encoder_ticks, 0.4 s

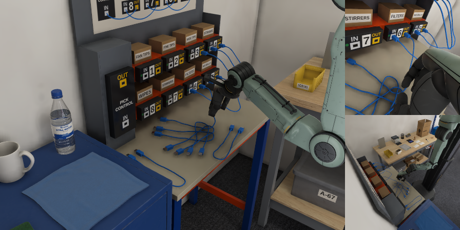R joints 2 -10 124 -18 -78 56, 517 -56 112, 25 19 -95, 59 -81 -1, 4, tips 22 40 128, 24 73 129, 8 52 88, -14 49 79. Torso joints 735. Base. Camera -176 830 714, 63 -61 -48, -69 -72 2
2075,1931,3459,1839,1165,2684,4,22,40,128,24,73,129,8,52,88,-14,49,79,735,0,0,2048

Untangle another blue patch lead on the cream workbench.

2217,2002,3392,2058,1211,2367,7,22,37,129,23,75,131,8,52,89,-14,48,80,735,0,0,2048
